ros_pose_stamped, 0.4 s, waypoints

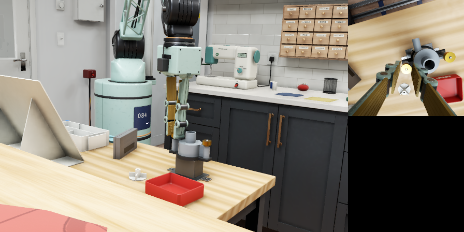R 693 -492 951, 0 -1 -100, 92 -39 0, 30. Camera 1314 -1351 1196, -58 79 -19, 80 60 4
pose: {position: {x: 0.6926, y: -0.4922, z: 0.9507}, orientation: {x: 0.834, y: 0.552, z: -0.003, w: 0.002}}
gripper: {position: 0.0301}

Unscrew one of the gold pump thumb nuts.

pose: {position: {x: 0.6923, y: -0.4921, z: 0.9512}, orientation: {x: 0.970, y: 0.241, z: -0.002, w: 0.002}}
